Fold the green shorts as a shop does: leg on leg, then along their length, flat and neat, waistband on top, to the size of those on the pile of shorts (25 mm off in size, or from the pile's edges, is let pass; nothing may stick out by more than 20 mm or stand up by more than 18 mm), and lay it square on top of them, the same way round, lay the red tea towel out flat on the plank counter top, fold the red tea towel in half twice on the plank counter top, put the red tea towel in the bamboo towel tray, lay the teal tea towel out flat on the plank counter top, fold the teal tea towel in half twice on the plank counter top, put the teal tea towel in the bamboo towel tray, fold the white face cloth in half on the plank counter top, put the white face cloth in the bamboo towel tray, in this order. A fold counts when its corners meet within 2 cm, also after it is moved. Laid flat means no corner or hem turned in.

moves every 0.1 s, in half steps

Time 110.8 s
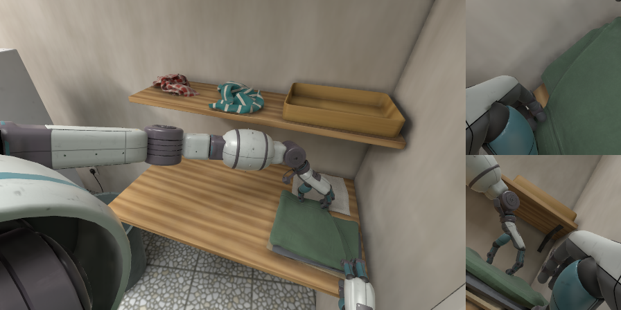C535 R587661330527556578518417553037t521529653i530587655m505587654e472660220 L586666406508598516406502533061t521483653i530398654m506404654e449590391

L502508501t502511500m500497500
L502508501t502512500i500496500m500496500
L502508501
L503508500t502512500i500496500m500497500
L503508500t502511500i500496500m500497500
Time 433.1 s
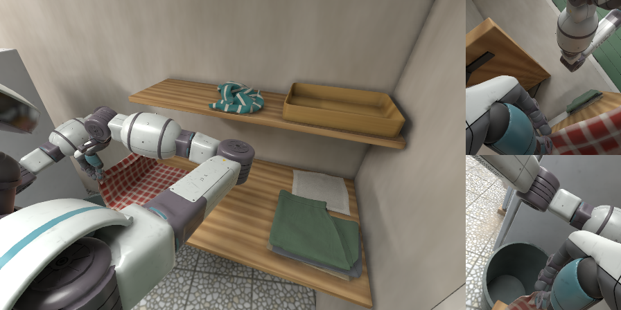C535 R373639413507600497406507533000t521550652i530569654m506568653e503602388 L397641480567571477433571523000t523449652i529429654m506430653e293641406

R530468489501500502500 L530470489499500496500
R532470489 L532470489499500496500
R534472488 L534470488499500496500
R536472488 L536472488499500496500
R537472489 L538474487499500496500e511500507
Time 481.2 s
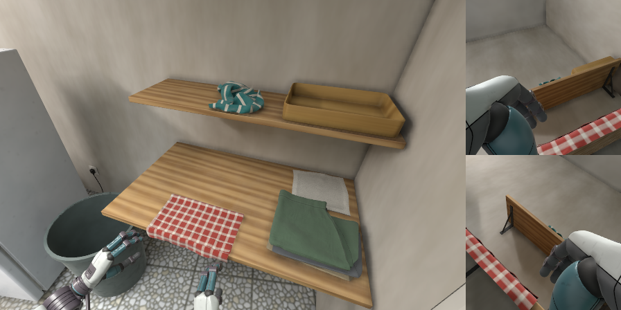C535 R492679334520539590484411542065t521516653i530601654m506601654e514633174 L419683363566525571483597481065t521485653i530399654m505399655e318664231

R515514537519484523500 L504502528502498499500m500499500
R515516537519484523500m500501500 L504502528t500501500i500499500
R514514535516486522500 L504498528500498500500
R511514532513488519500 L504500524500498500500
R509512525510490516500 L504500518500498500500
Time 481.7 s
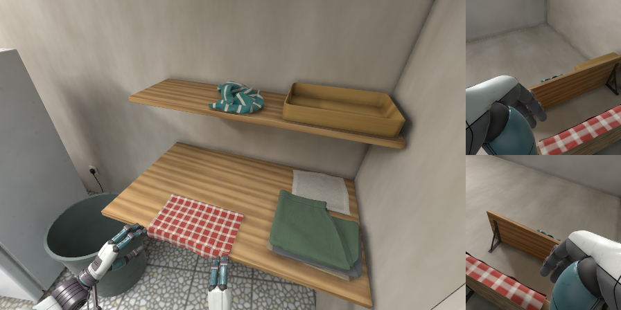C535 R495682344502527596497404527067t521514653i530601654m506602654e519635190 L420683370565524572484597482067t521486653i530398654m505398655e321665237

R506508517508492510500 L502500512500498500500
R505504509504496505500 L500500506
hold
hold
hold
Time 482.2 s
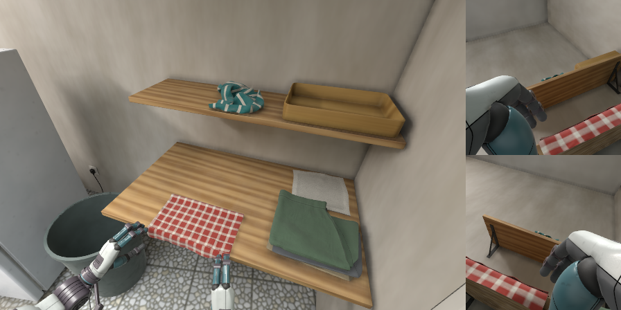C535 R496683345498524597499403524067t521514653i530601654m506602654e520636194 L420683372564524573484597482067t521486653i530398654m505398655e322666238

R499500504 L503500503
R501500510 L507500508
R502500518 L511500513
R502500523 L512500517
R500500525e488514515 L515500520
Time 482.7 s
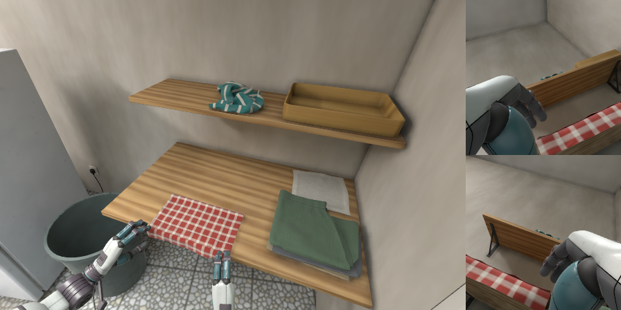C535 R496683349498524597499403524067t521514653i530601654m506602654e519637197 L422683375564524573484597482067t521486653i530398654m505398655e324666240

R501500527e489514517 L515498520
R502500529 L517498519
R502498529 L516498522
R499498528 L516500522
R501498527e505500528 L515500520
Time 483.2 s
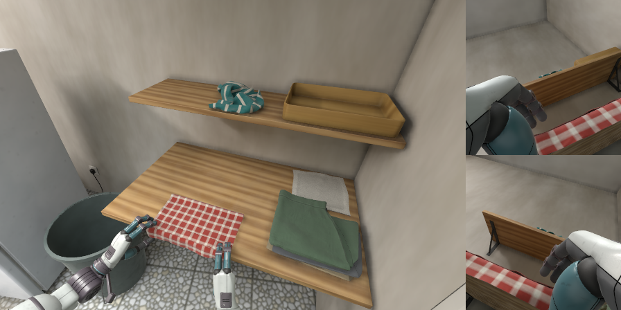C535 R496683356498524597499403524067t521514653i530601654m506602654e517640202 L426683379564524573484597482067t521486653i530398654m505398655e327667246

R502496529e514494533 L515496520
R504492528e512494530 L515492520
R500490519e505498515 L511490513
R499486509e503496503 L505484507
R501482502 L501484502
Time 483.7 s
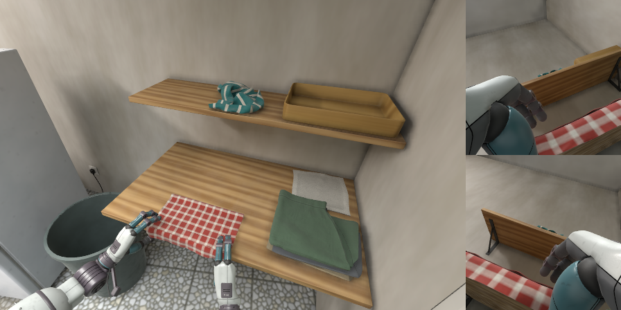C535 R497680362498524597499403524067t521514653i530601654m506602654e520639207 L430680384564524573484597482067t521486653i530398654m505398655e329668249

R500484500 L500486500
L500494500
R500498500
hold
hold
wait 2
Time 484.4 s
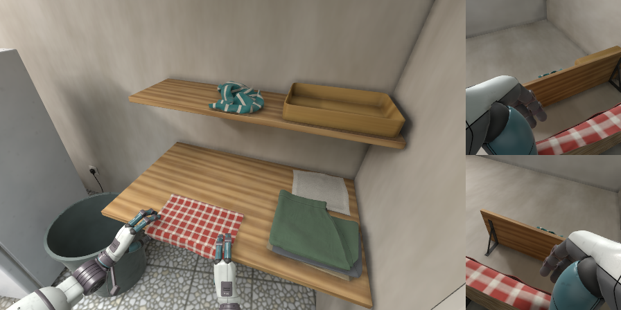C535 R497678361498524597499403524067t521514653i530601654m506602654e520638207 L430679383564525573484597482067t521486653i530398654m505398655e329668249

R499500496 L499500498
R497500492 L498500494
R496500489 L497498492
R495500487 L497498491
R495498485 L496498489
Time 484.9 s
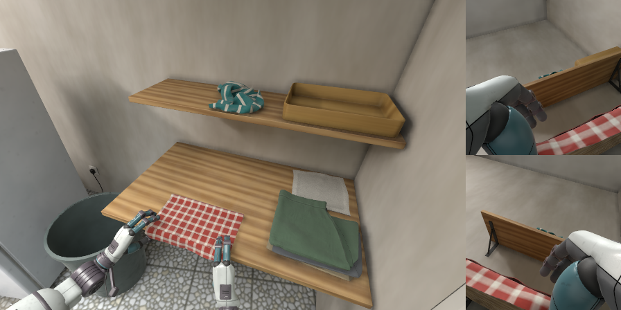C535 R496678359498524597499403524067t521514653i530601654m506602654e520638205 L429678382564525573484597482067t521486653i530398654m505398655e328667248

R494498483t500501500i499499500 L495498485t500499500i499501500m500501500
R496496482m500499500 L494496483
R493494481t500502500i500498500 L494494483i500502500m500502500
R494492483t500502500 L495492485t501497500
R495492487t500506500i500496500m500499500 L495492487t501494500i500504500m500502499
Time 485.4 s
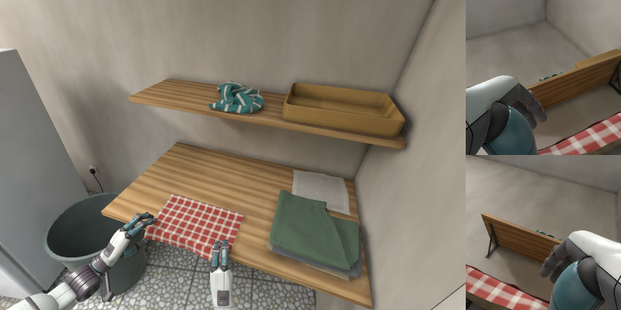C535 R494677354498525597499403525064t521516653i530599654m506601654e521636201 L428677378564525573484597482063t521484653i530400654m505400655e327667244

R499490490t500503500i500497500m500497500 L496492489t500497500i500503500m500503500
R497490492t500504500i500495500m500495500 L497490492t500496500i500505500m500505500
R497494492t500504500m500495500 L498492494t500496500i500504500m500505500
R498496494i500496500m500495500 L498496494t500497500i500502500m501500500
Rt500504500i500497500m500495500 L499498496t500501500m500501500
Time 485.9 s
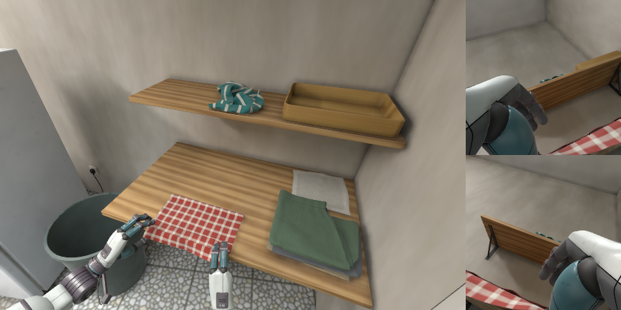C535 R494675353498524597499403524051t521522653i530593654m506594654e522635199 L427675376564525573484597482053t522479653i530406654m506405654e325667242

R499498498t500501500i500499500m500499500 Lt500498500i500503500m500503500
R500498500t500506500i500496500m500499500 Li500501500m500501500
Rt500501500i500498500m500498500 L498500501t500493500i500504500m500502500
Rt500501500i500499500m500499500 Lt500498500i500502500m500502500
Rt500505499i500497500m500497500 Lt500499500i500501500m500501500
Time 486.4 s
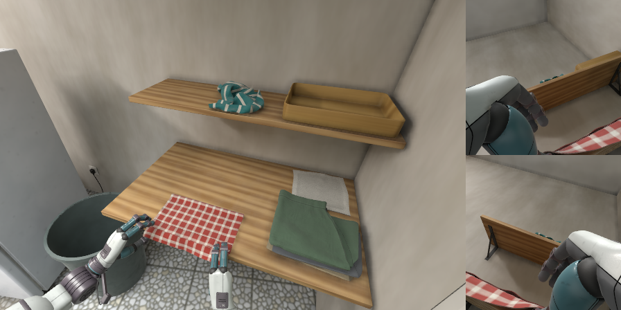C535 R494675353498524597499403524045t521525653i530590654m506591654e522635199 L427675376564525573484597482046t522475653i530409654m506408654e325667242

Rt499500500i500501500m500499500 Lt500495499i500504499m500503499
Rt500499500i500501500 Lt500499500i500501500m500501500
Lt500496500i500502500m500502500
Lt499502501i500498501m500500501
hold
Lt500503500
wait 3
Rt500501500m500499500 Lt500499500i500501500m500501500
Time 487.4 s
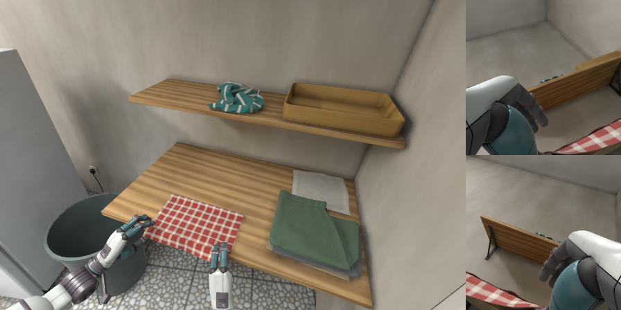C535 R494675353498524597499403524044t521526653i530590654m506590654e522635199 L427675376564524573484597482044t522475653i530410655m506410655e325667242

Rt500502500i500499500
R500502500t500506500i500497500m500498500 Lt500498500i500503500m500502500
Rt500502500i500498500m500498500 L500502500t500497500
R501504497t500501500m500499500 L500504500t500493499i500505499m500503499
R502504499t500505499i500497500m500498500 L500506500t500497500i500503500m500503500
R500506500t500502500i500498500m500498500 Lt500496500i500504500m500505500
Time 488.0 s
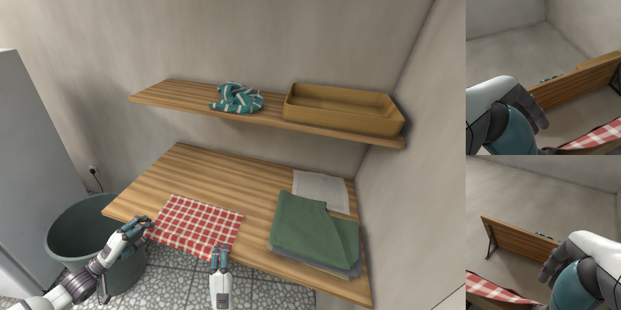C535 R494676352498524597499403524037t522530653i530588654m506588654e522635199 L427676376564524573484597482035t522469653i530415654m506413654e325667242

R500506500t500503500i500496500m500496500 L500506500t500497500i500503500m500505500
R499506498t500502500i500496500m500496500 L498506501t500498500m500501500
R500506500t500503500m500496500 L498506501t500493499i500505499m500502499
R500506500i500496500m500496500 L500504500t499499500i500503500m500503500
R502506499t500503500i500496500m500496500 L500506500t499497500i500504500m500505500
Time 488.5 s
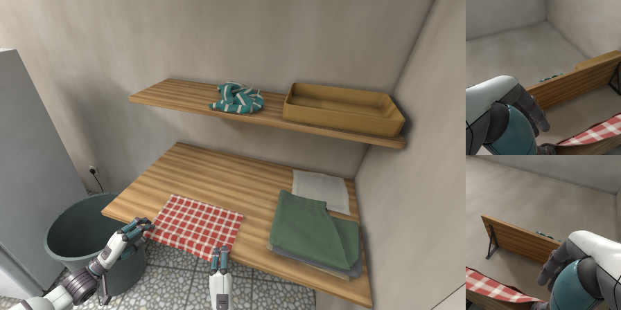C535 R494677352498524597499403524026t522535653i530581654m506581654e522635199 L426677376564524573484597482024t521464653i530421654m506419654e325667242

R502506499t500504500i500496500m500496500 L500506500t500498501i500503501
R500506500t500503500i500496500m500496500 L498506501t500497500i500504500m500505500
R499506498t500504500i500496500m500496500 L499504498t500496500i500505500m500505500e509502495
R499506498i500496500m500495500 L499506498t500495500i500506500m500505500e509502495
R499506498t499503500i500496500m500495500 L499506498i500505500m500505500
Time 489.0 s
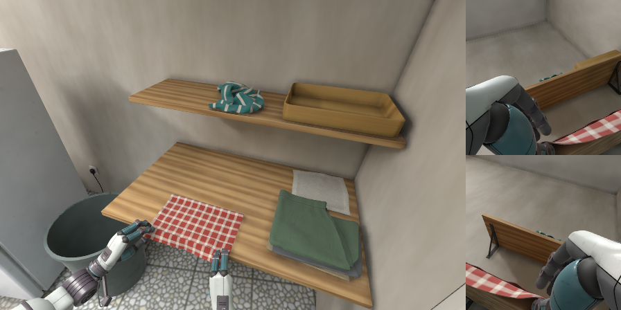C535 R494679352498524597499403524014t522540653i530575654m506574654e522636199 L426679376564524573484597482011t521459653i530428655m506427654e326667241

R499504498t499503500i500496500m500495500 L500504500t500496500i500506500m500505500
R499504498t500503500i500496500m500495500 L500504500t500495500i500506500m500505500
Rt500503500i500496500m500495500 Lt500495500i500506500m500505500
Rt500503500i500496500m500495500 Lt500495500i500506500m500505500
Rt500503500i500496500m500495500 L499500498t500495500i500506499m500505500
